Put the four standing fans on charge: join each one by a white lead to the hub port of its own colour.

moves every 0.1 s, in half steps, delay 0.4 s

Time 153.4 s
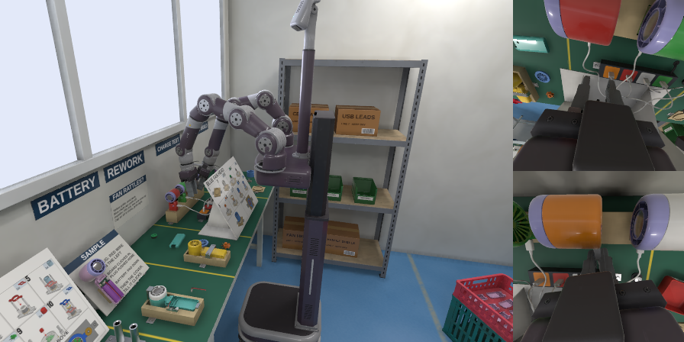C519 R423662637468595499499500600012e475545636 L423643584504600493524506597032e459526570

R504500484500516508500 L474408424522522548500
R504498486501520512500 L483422434528524546500
R501496489502522514500 L491438448533526540500
R500498494503520512500 L496460472530522531500
R499498498503516510500 L500482492523516520500
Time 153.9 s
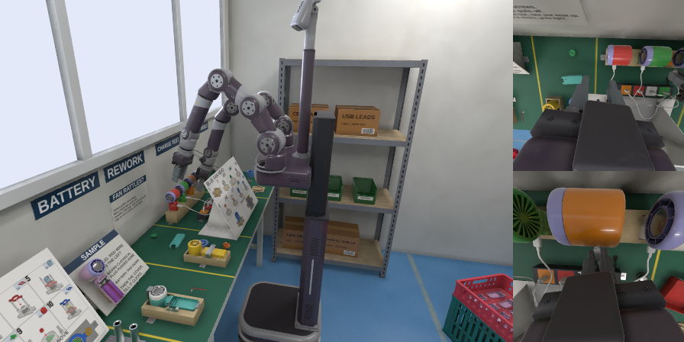C519 R424662633467594500502500600012e474545633 L411617565459591508536509593036e474505551

R500498500502510506500 L498494501512508511500
L501498502504502505500
hold
hold
hold
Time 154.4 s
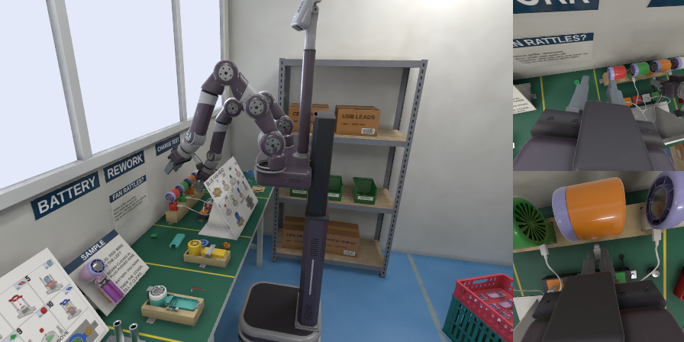C519 R424662630458590509519500598012e474545628 L410605556439571537552500586036e475503538

L502498499
R502498501
R503498503
hold
hold
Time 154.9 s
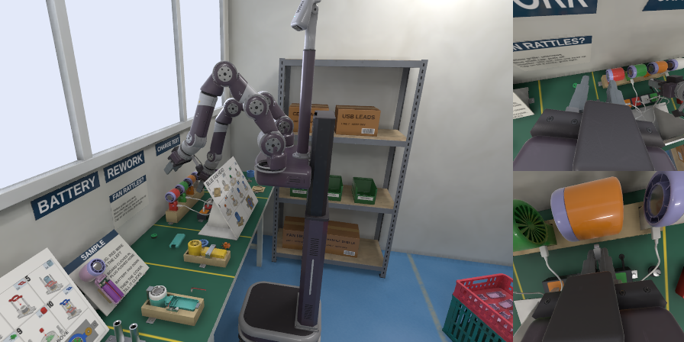C519 R424662631458590509520499598011e474545628 L409605556439570537552500585036e475503538

hold
R501500502499500502500
R499500502
R496500501
R494502502
R495502504
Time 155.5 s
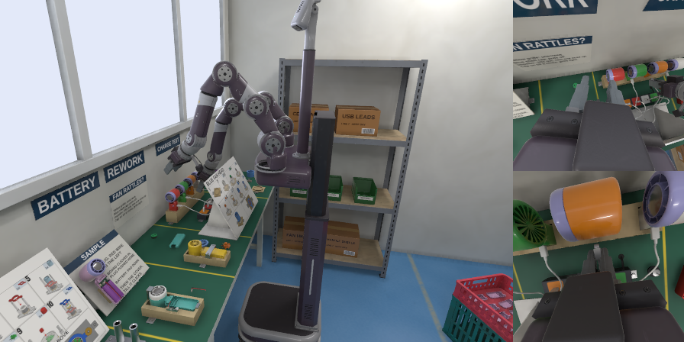C519 R424662631457590509520500598011e475545629 L409605556439570537552500585036e475503538

R495502504
R494502502
R494502502
R497502503
R497502503
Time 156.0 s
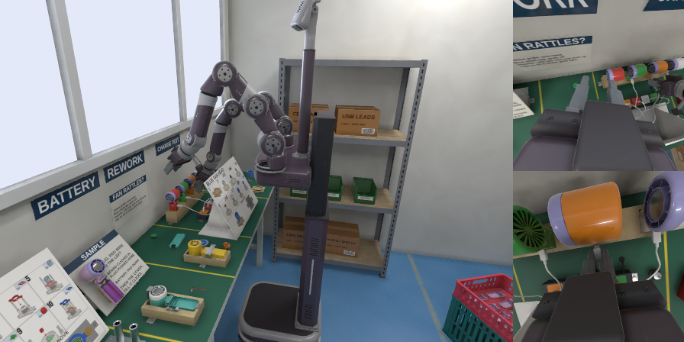C519 R422663631457590509520500598011e474547629 L409605556439570537552500585036e475503538

R495502504
R504498501
hold
R502498499
hold
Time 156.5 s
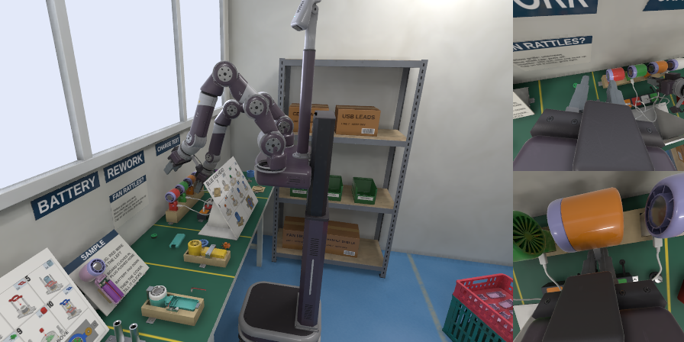C519 R420663632457590509520500598011e473548629 L410605556438569537552500585036e475503538

hold
hold
hold
R499498502
R497498503
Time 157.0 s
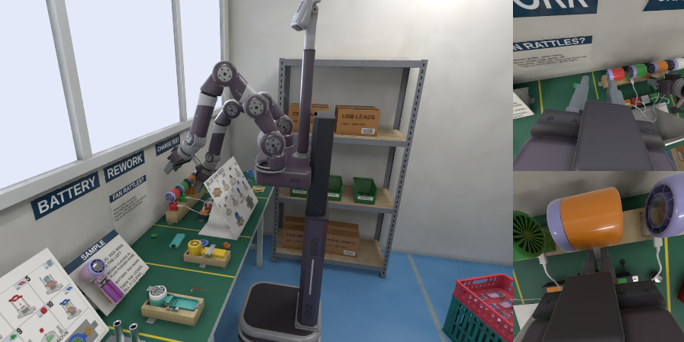C519 R421663632457590509520500598011e473547629 L409605556439570537552500585036e475503538

R494500502
R490500503
R490500503
R487500504
R483500505
R481500506
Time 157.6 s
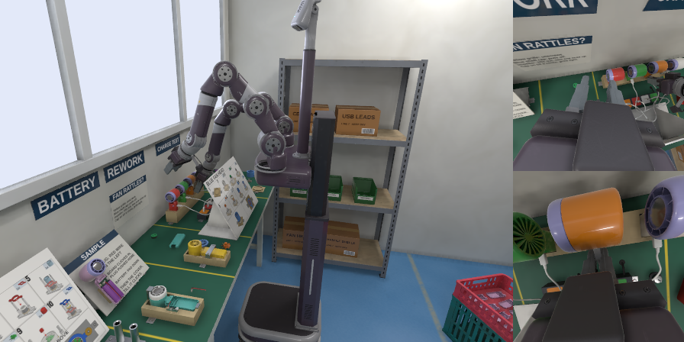C519 R420663632457590509520500598011e472547629 L410605556438569537552500585036e475503538

R479500506
R475500507
R473500508
R497500503501500502500
hold
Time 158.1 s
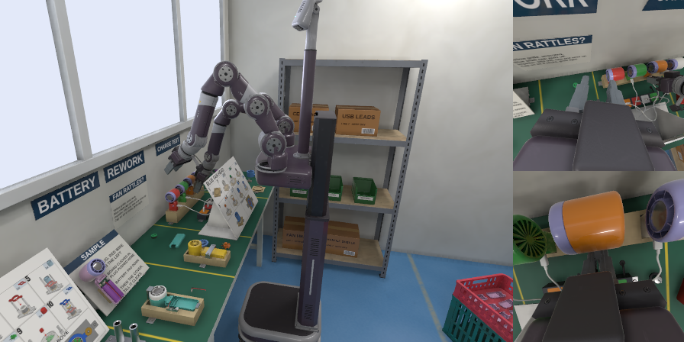C519 R420663632458591508520500598012e471548630 L410605556438569537552500585036e475503538

hold
hold
hold
hold
R497500503501502502500
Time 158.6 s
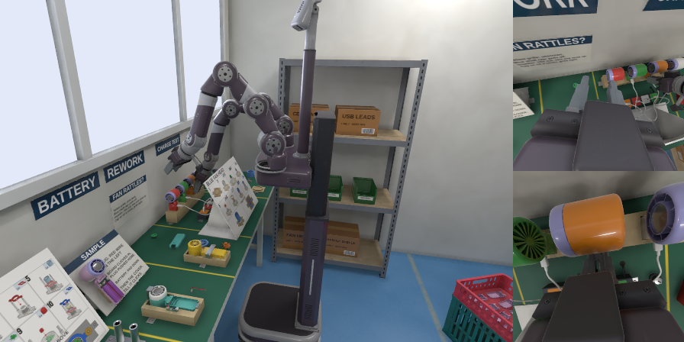C519 R419663632458590508520500598011e472547630 L409605556439570537552500585036e475503538

R495500504
R490500503
R487500504
R483500505
R481500506
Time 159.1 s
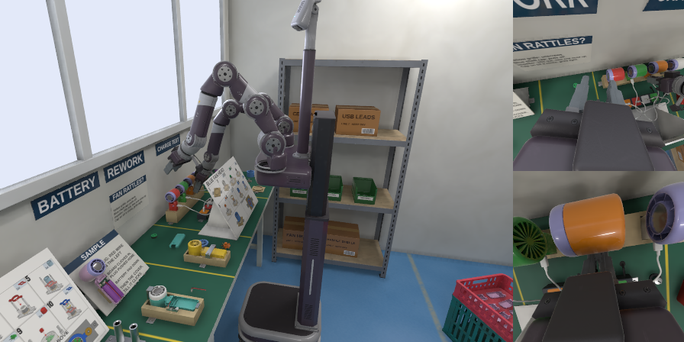C519 R419663632458590509520500598011e472547629 L410605556439569537552500585036e475503538

R479500506
R475500507
R473500508
R469500509
R465500510
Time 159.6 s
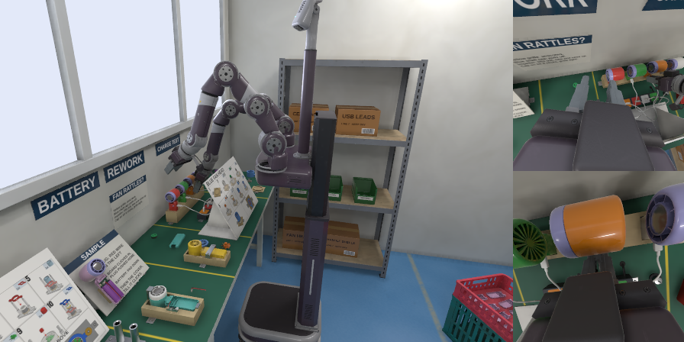C519 R419663632459591508520500598011e470548630 L410605556438569537552500585036e475503538

R462500511
R495502504501500502500
R495502504501500504500
hold
hold
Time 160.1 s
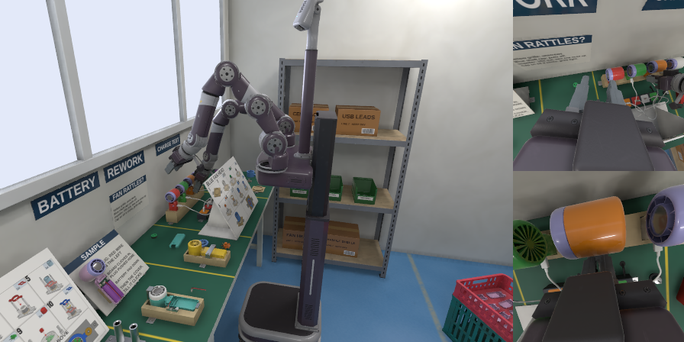C519 R419663632460591508520500598011e469548630 L411605555438569537552500585036e475503538

hold
hold
R495500504499500504500
R499500502
R501498502
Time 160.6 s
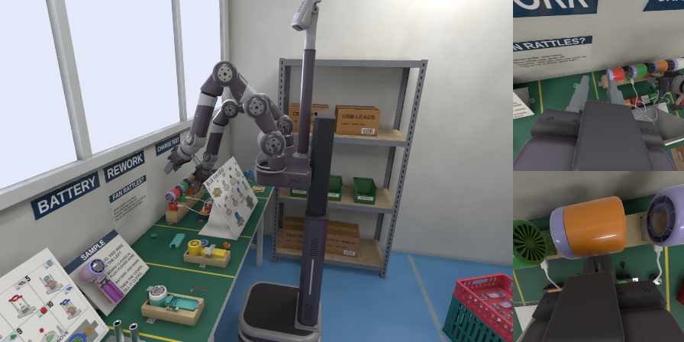C519 R419663632459591509520500598011e470547630 L410605556438569537552500585036e475503538

R502498501
R504498501
hold
R506498500
R506498500
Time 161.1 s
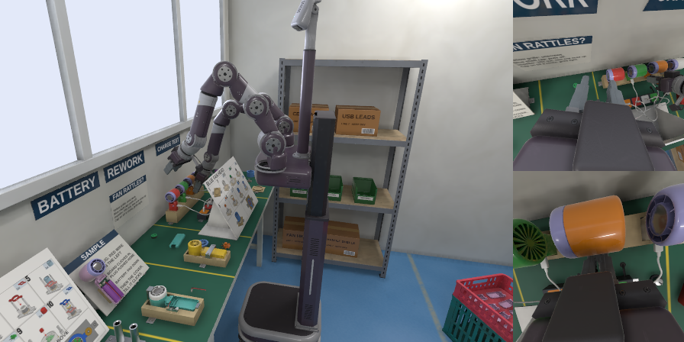C519 R419663632457590508520501598011e472548630 L409605556439570537552500585036e475503538

R506498500
hold
hold
R506498500500500500517
hold
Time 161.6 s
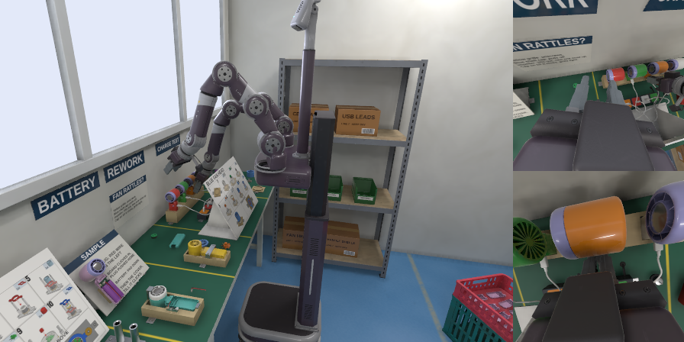C519 R419663632457590508520501598011e472548630 L409605556439570537552500585036e475503538

hold
hold
R504490501
R513468500
R523452501496498493500
R530446504487494479500
